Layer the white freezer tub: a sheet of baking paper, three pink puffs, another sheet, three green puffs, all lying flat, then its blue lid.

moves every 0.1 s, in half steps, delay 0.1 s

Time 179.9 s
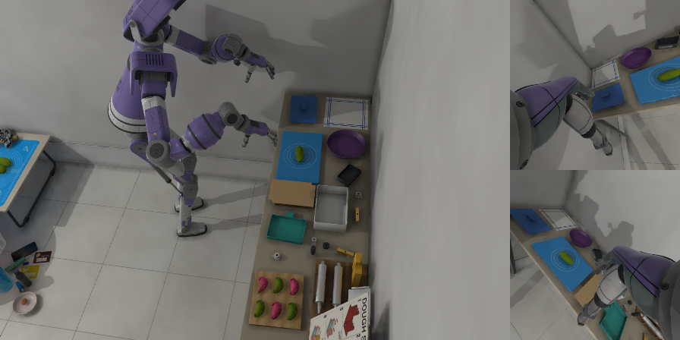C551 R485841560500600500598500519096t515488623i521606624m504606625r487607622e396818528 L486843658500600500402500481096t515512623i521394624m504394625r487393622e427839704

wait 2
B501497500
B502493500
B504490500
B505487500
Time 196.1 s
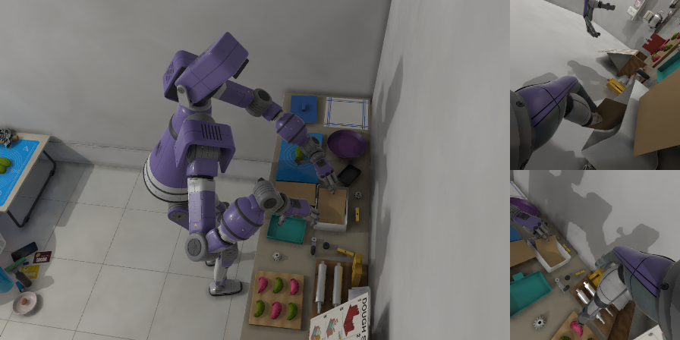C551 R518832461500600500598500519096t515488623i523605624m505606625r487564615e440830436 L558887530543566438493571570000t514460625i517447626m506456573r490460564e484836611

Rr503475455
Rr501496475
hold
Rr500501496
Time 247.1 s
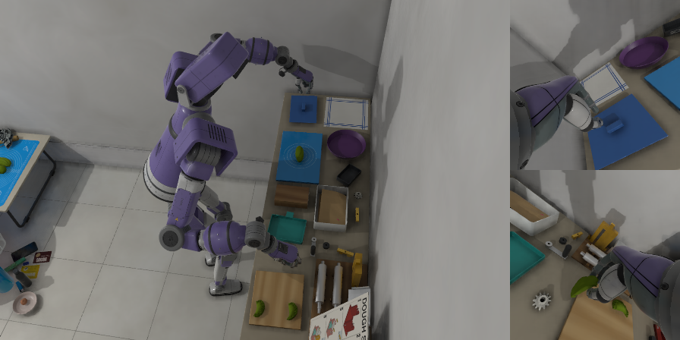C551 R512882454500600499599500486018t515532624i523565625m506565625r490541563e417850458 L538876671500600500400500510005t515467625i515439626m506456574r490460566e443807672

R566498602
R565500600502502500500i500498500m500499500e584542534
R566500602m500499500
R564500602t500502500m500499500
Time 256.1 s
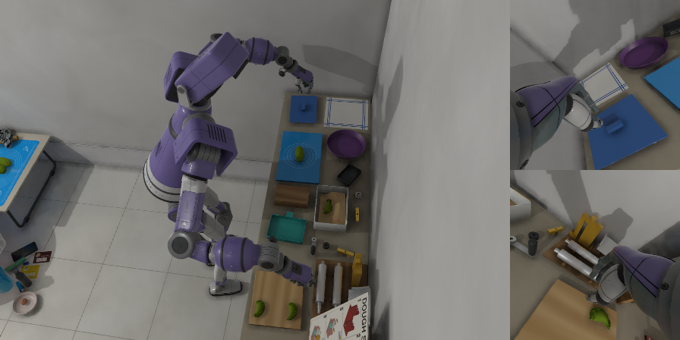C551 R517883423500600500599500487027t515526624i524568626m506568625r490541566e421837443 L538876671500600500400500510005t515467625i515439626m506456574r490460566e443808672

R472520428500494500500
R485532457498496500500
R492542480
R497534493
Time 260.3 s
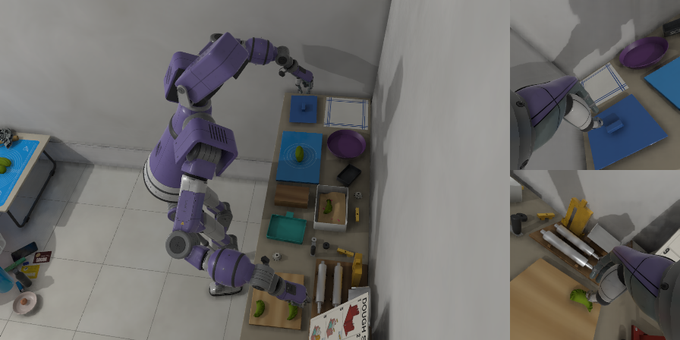C551 R515883415501600499600499490021t515529624i524565625m506564625r490540565e421835443 L538876671500600500400500510005t515467625i515439626m506456574r490460566e443808672

R551496607500502492500t500499500i500501500m500499500
R533500569t500501500i500501500m500499500r500500499
R511500523i500498500r500499500
Ri500500501r500500499
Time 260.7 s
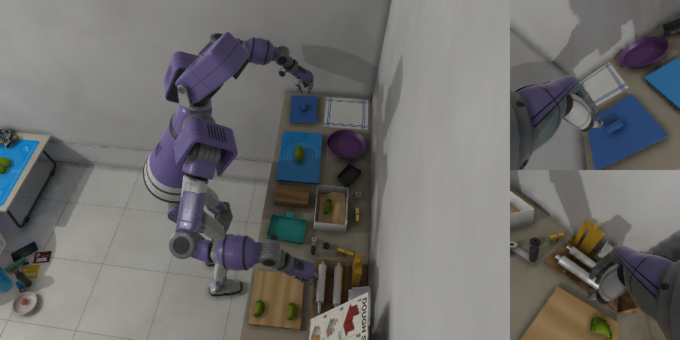C551 R523882432505600499599495489019t515530624i524565625m506562625r490540566e423839445 L538876671500600500400500510005t515467625i515439626m506456574r490460566e443808672

R499500498500500500500m500499500r500500499
R495500488t500499500i500502500m500501500
R488502474500500502500t500494500i500505499m500507500
R476504445501498504500t500490500i500508500m500511500r500500501
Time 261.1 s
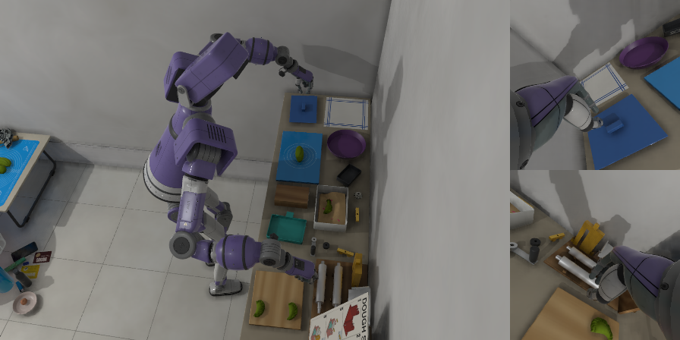C551 R522882431505600499599495489019t515530624i524566625m506563625r490540565e422839445 L538876671500600500400500510005t515467625i515439626m506456574r490460566e443808672

R464506417503498507500t500490500i500508500m500510500
R463516415503498507500m500506500
R469528431501498504500
R482536457
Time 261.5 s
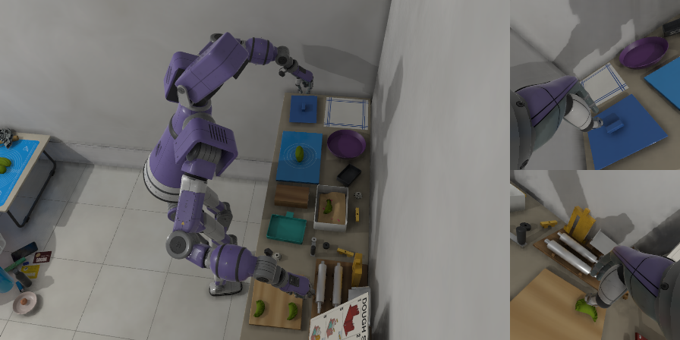C551 R516884416501600500600499490038t515520624i524574625m506573625r490540566e422835442 L538876670500600500400500510005t515467625i515439626m506456574r490460566e443808672

R491540479
R497528495
hold
R500502500
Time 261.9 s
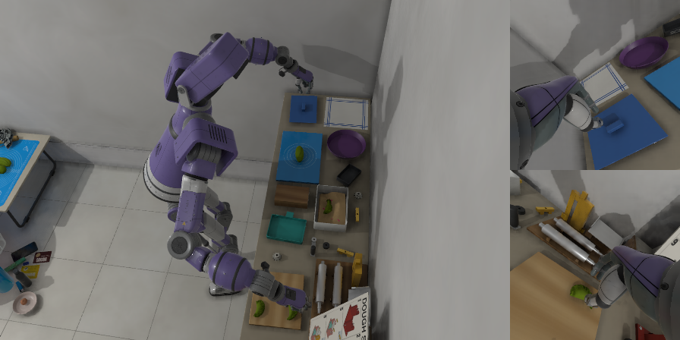C551 R513891411500600500600500491040t515519624i524574625m506574625r490540566e423836442 L538876671500600500400500510005t515467625i515439626m506456574r490460566e443808672

hold
hold
R500510500
R500524502
R500532502
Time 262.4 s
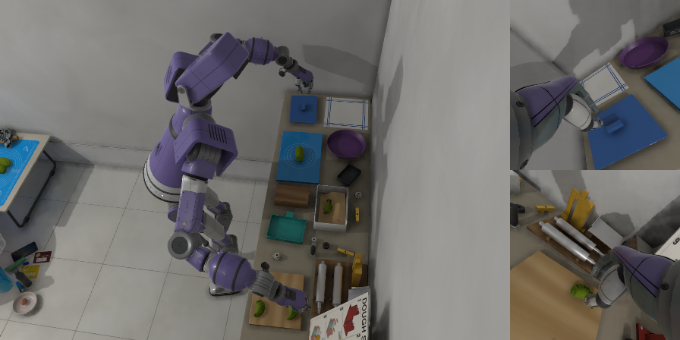C551 R513893411500600500600500491040t515519624i524574625m506574625r490540566e423837443 L538876671500600500400500510005t515467625i515439626m506456574r490460566e443808672

R500532500
R500528500
R500524502
R500516500
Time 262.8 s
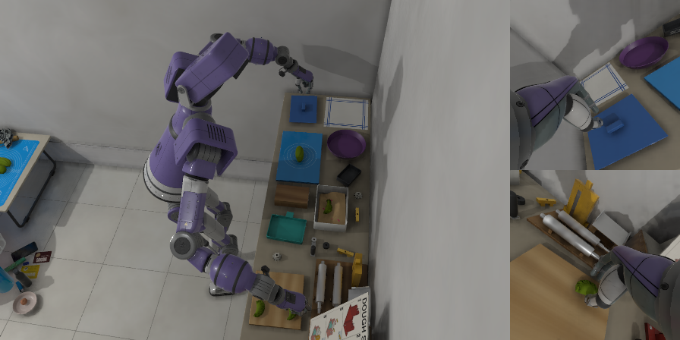C551 R513899411500600500600500491040t515519624i524574625m506574625r490540566e424838444 L538876671500600500400500510005t515467625i515439626m506456574r490460566e443808672

hold
hold
Rt500501500m500499500
Rt500506500i500494500m500494500
Rt500512500i500489500m500488500
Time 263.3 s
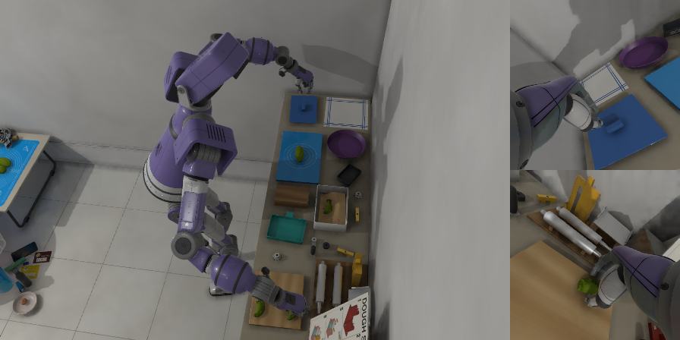C551 R513901411500600500600500491039t515520624i524574625m506574625r490540566e425839444 L538876671500600500400500510005t515467625i515439626m506456574r490460566e443808672

Ri500489500
Rt500502500i500499500m500499500
Rt500502500i500499500m500499500r500500498
Rt500502500
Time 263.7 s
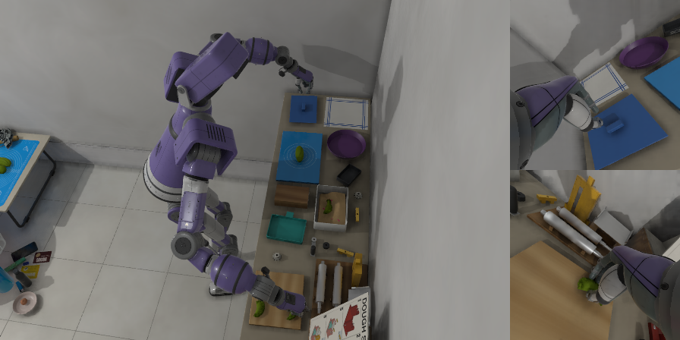C551 R513901411500600500600500491023t515528624i524566625m506565625r490540566e425839444 L538876671500600500400500510005t515467625i515439626m506456574r490460566e443808672

Rr500500498
Rt500503500
Rt500503499i500498499m500498499r500500499
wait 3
Rt500502500
R500498500
R500490500
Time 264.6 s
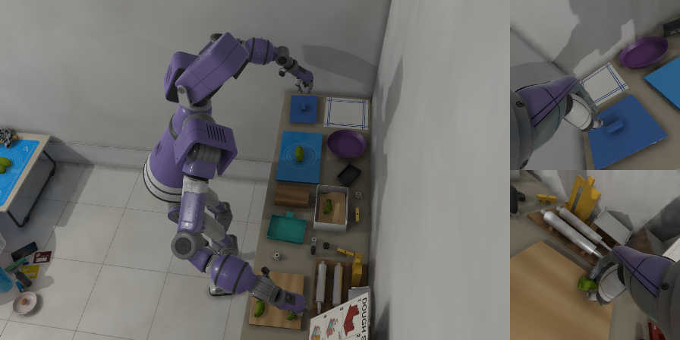C551 R513901411500600500600500491019t515529624i524563625m506563625r490540563e424839444 L538876671500600500400500510005t515467625i515439626m506456574r490460566e443808672

R500476500
R500454500
R501436502
R507428514
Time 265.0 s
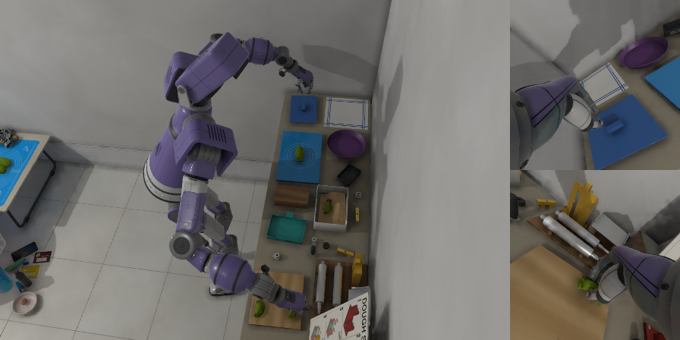C551 R513893411500600500600500491018t515530624i524563625m506563625r490540563e422836443 L538876671500600500400500510005t515467625i515439626m506456574r490460566e443808672

R515434532
R530458563499500496500
R542484590499502494500
R551496607500502492500
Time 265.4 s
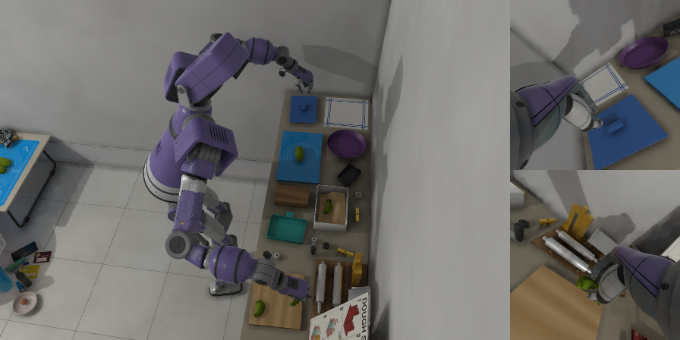C551 R516882418502600499600498491018t515530624i524563625m506563625r490540563e421834442 L538876671500600500400500510005t515467625i515439626m506456574r490460566e443808672

R555500616500502492500
R555500616500502492500
R555500616500502490500
R555500616500502490500e548552542
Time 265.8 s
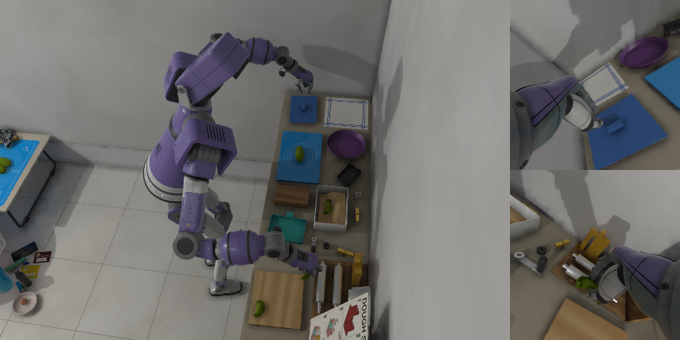C551 R530882446508600499599491488018t515530624i524563625m506563625r490540563e429844448 L538876671500600500400500510005t515467625i515439626m506456574r490460566e443808672

R555500616500502492500e554554548
R555500614500500492500e559550553
R553500613498500491500e560546559
R555500616498502491500
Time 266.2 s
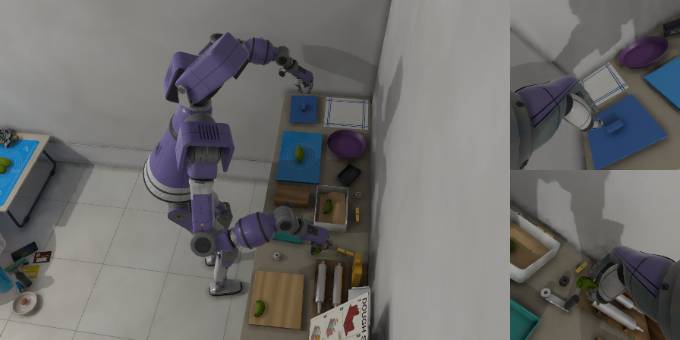C551 R542882471515599498598485487018t515530624i524563625m506563625r490540563e441856460 L538876671500600500400500510005t515467625i515439626m506456574r490460566e443808672

R553500613500502492500
R552500611500502492500
R547500604500502492500
R539504585500500492500
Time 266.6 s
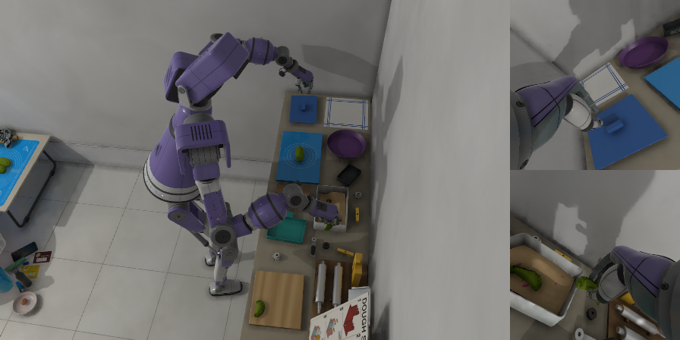C551 R554882496521598497597479485017t515530624i524563625m506562625r490540563e455863477 L538876671500600500400500510005t515467625i515439626m506456574r490460566e443808672

R527510558499500494500
R515518532
R508522518
R503514507
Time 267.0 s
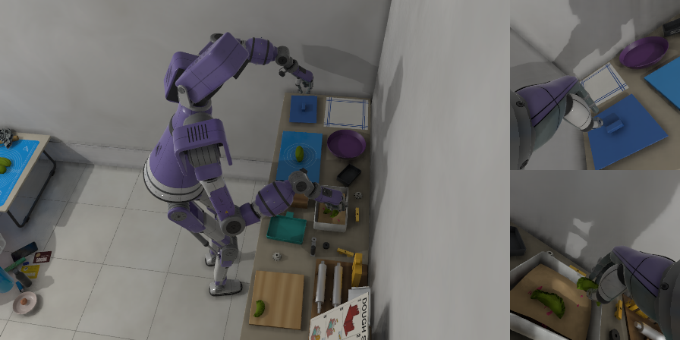C551 R559884507524597496596476485017t515530624i524563625m506562625r490540563e458865484 L538876671500600500400500510005t515467625i515439626m506456574r490460566e443808672

hold
hold
R500500500
R500504500
R500516500
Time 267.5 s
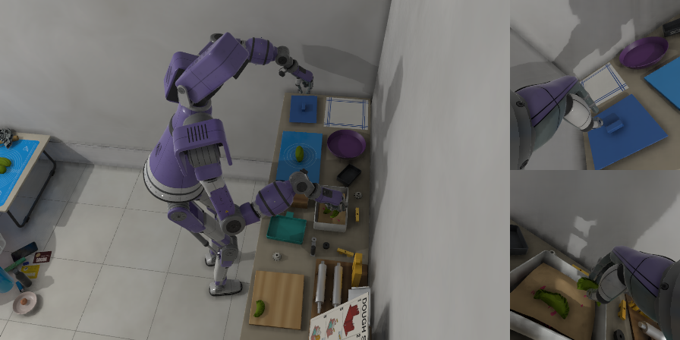C551 R560886508524597497596476485017t515530624i524563625m506562625r490540563e457865485 L538876671500600500400500510005t515467625i515439626m506456574r490460566e443808672

R500532500
R500542500
R500542500
R500534500
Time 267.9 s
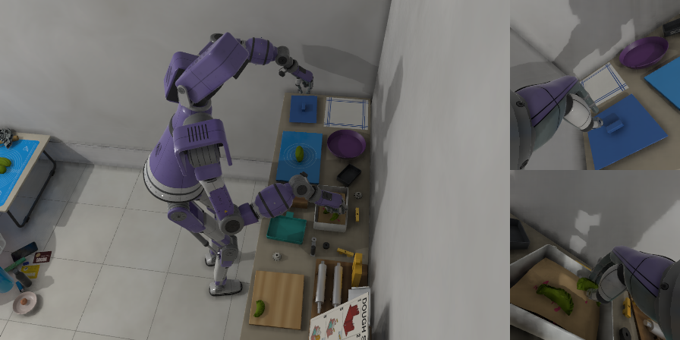C551 R560893508524597496596476485017t515530624i524563625m506562625r490540563e455865486 L538876671500600500400500510005t515467625i515439626m506456574r490460566e443808672

R500524500
R500514500
hold
hold
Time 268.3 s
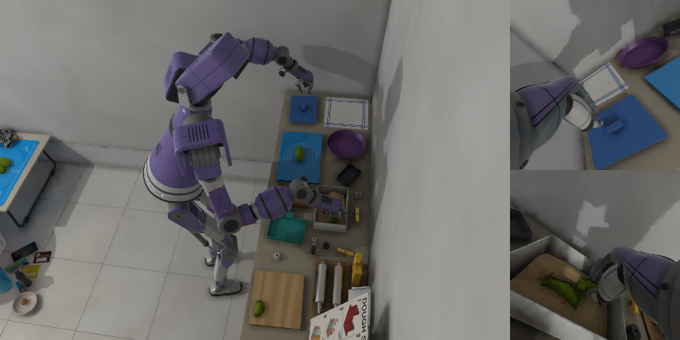C551 R560898508524597497596476485017t515530624i524563625m506562625r490540563e455866486 L538876671500600500400500510005t515467625i515439626m506456574r490460566e443808672

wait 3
Rt500499500i500501501m500501501
Rt500496500i500504501m500505501r500500502
Rt500494500i500506500m500507500r500500503
Rt500494500i500505500m500506500
hold
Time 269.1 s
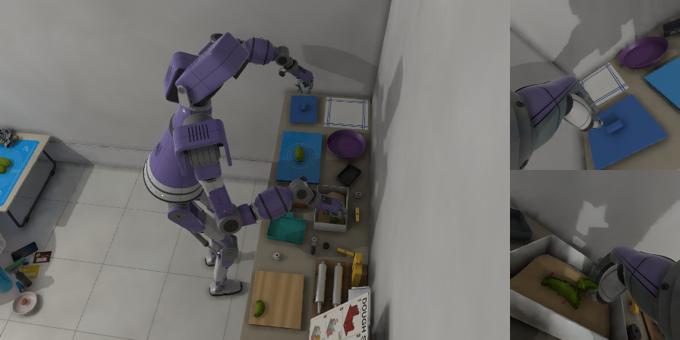C551 R560898508524597497596476485027t515526624i524568625m506568625r490540565e455866486 L538876671500600500400500510005t515467625i515439626m506456574r490460566e443808672

R500498500
R500486500
R500470500
R499446498
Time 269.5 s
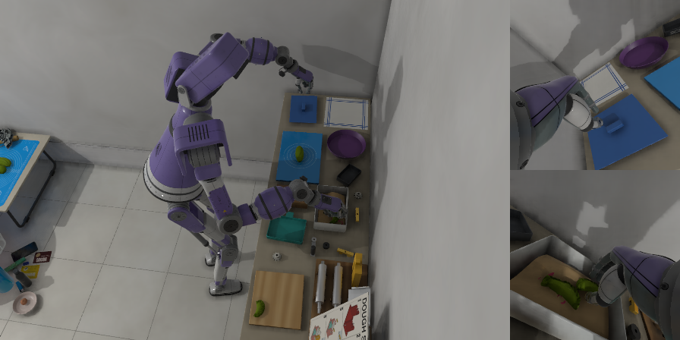C551 R560895508524597497596476485031t515524624i524570625m506570625r490540566e455866486 L538876671500600500400500510005t515467625i515439626m506456574r490460566e443808672

R494430492
R476440472500502502500
R458466445501502506500e473490450
R440486422503502507500e448484432
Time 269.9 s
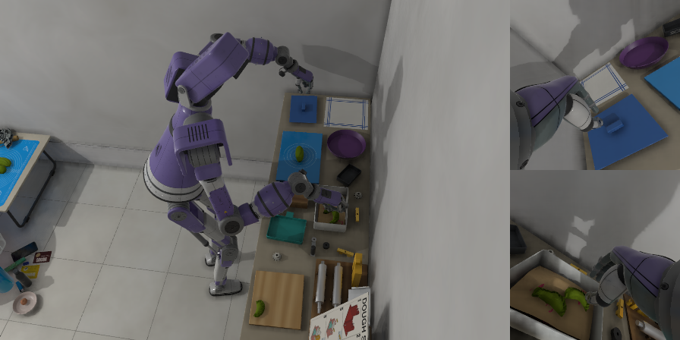C551 R556883504523597496596476484031t515523624i524570625m506570625r490540566e453864480 L538876671500600500400500510005t515467625i515439626m506456574r490460566e443808672

R429496409503502507500
R424500404500502508500
R424502406500502508500
R424502404501502506500
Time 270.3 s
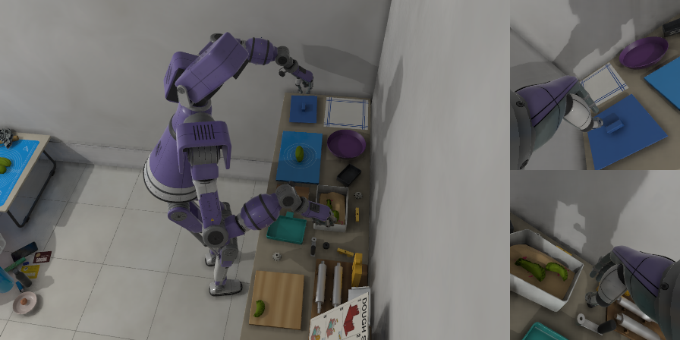C551 R542882487519598497597481483031t515523624i524570625m506570625r490540566e441860468 L538876670500600500400500510005t515467625i515439626m506456574r490460566e443808672

R426502404503502507500
R426502406502502509500
R424502404500504508500
R426502406501504506500
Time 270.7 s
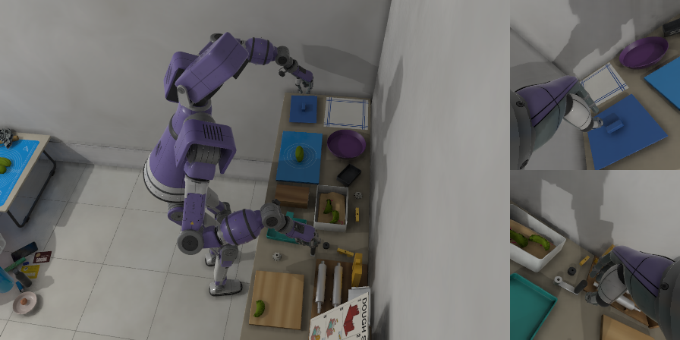C551 R523882463513599498597487481031t515523624i524570625m506570625r490540566e418847455 L538876671500600500400500510005t515467625i515439626m506456574r490460566e443808672

R424502404500502508500
R424502404500502508500
R426502404503504507500
R424502404503504507500
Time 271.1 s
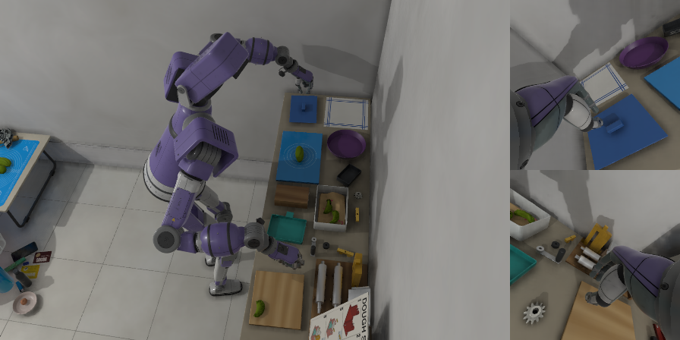C551 R507883442508600499598492479031t515523624i524570625m506570625r490540566e403834450 L538876671500600500400500510005t515467625i515439626m506456574r490460566e443808672

R424502404500502508500
R428504407500502508500
R436506417501502506500e476464496
R449514437501502504500
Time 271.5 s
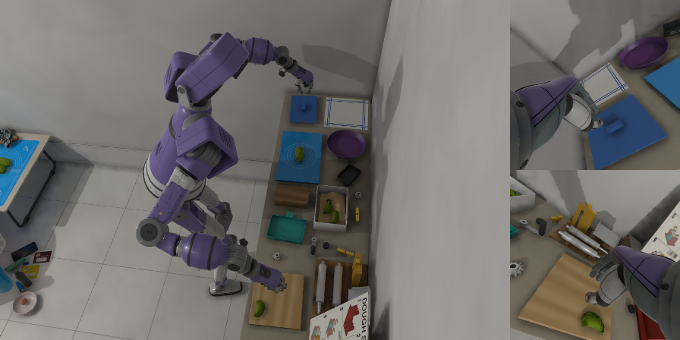C551 R490883421502600500597498478031t515523624i524570625m506570625r490540566e395822448 L538876671500600500400500510005t515467625i515439626m506456574r490460566e443808672

R467526459501502504500
R483534477
R494538492
R499526498
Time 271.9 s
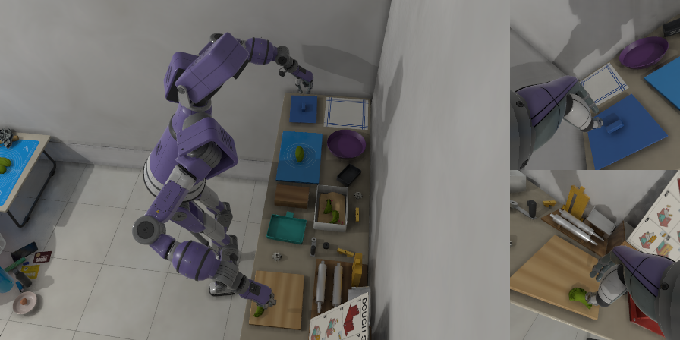C551 R484888413500600501597500477031t515523624i524570625m506570625r490540566e395822448 L538876671500600500400500510005t515467625i515439626m506456574r490460566e443808672

hold
hold
hold
R498516501t500496500i500505500m500504500
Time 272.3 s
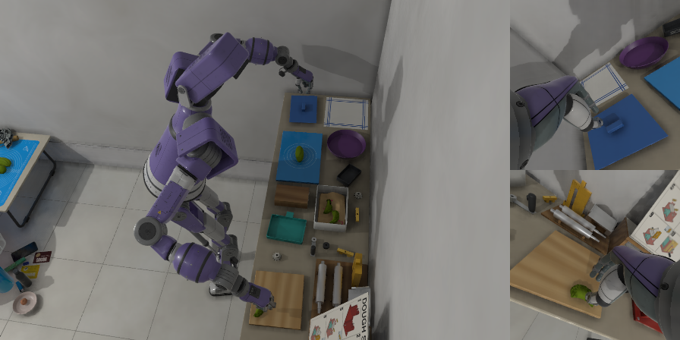C551 R484891413500600500597500477031t515523624i524570625m506570625r490540566e396824448 L538876671500600500400500510005t515467625i515439626m506456574r490460566e443808672

R498530501
R498534500
R498530500
R500526502
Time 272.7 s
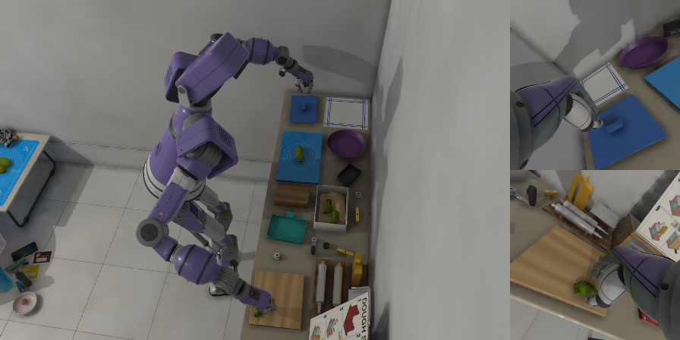C551 R483898413500600501597500477039t515520624i524575625m506574625r490540566e397827449 L538876671500600500400500510005t515467625i515439626m506456574r490460566e443808672

R500522500
R500512500
hold
Rm500501500
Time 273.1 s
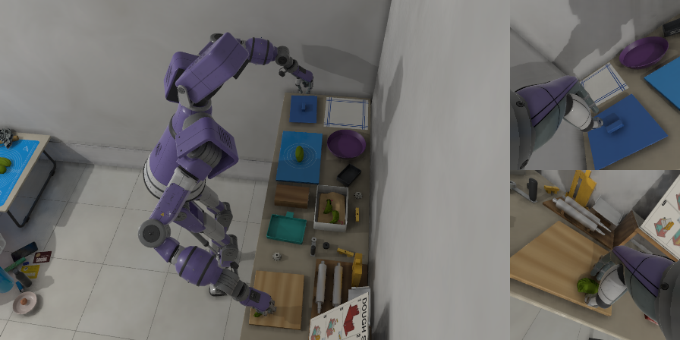C551 R483901413500600500597500477040t515520624i524575625m506574625r490540566e398828449 L538876671500600500400500510005t515467625i515439626m506456574r490460566e443808672

hold
R500502500t500503500i500497500m500498500
Rt500508500i500492500m500492500
Rt500511500i500488500m500488500
Rt500501500i499499500m500499500
Rt500503500i499499500m500500499r500500499
Rt500503500i500499500m500499500r500500498
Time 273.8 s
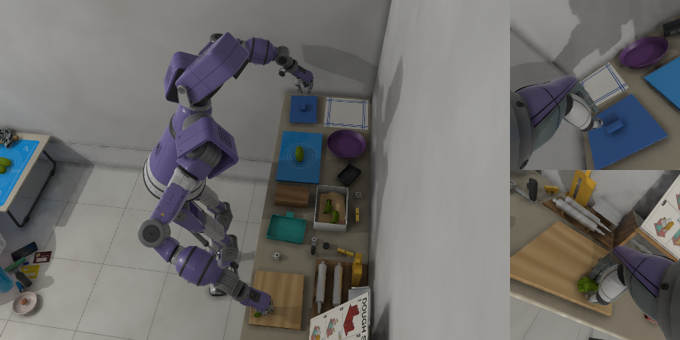C551 R483901413500600500597500477026t515526624i524567625m506567625r490540566e398828449 L538876671500600500400500510005t515467625i515439626m506456574r490460566e443808672

hold
Rr500500498
Rt500504499i500498499
Rm500499499
hold
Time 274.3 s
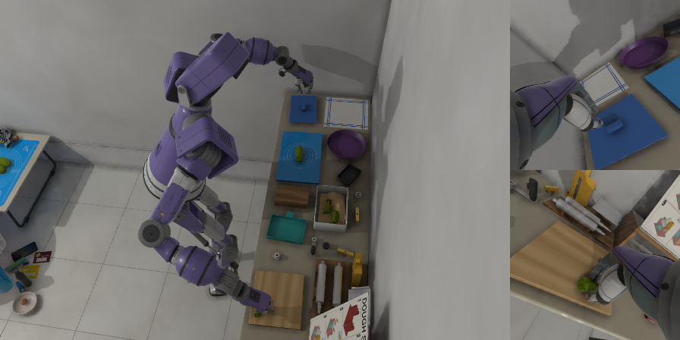C551 R483901413500600500597500477021t515529624i524564625m506564625r490540563e398828449 L538876671500600500400500510005t515467625i515439626m506456574r490460566e443808672

Rm500499500
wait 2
Rr500501499
hold
R500500500
R500490500
R500478500
R500458500
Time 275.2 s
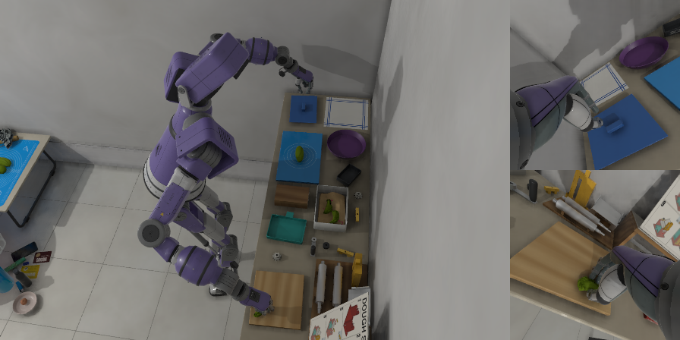C551 R483899413500600500597500477020t515530624i524564625m506564625r490541562e397827449 L538876671500600500400500510005t515467625i515439626m506456574r490460566e443808672

R502442500
R508430510
R515430522500498498500
R534452549499496496500
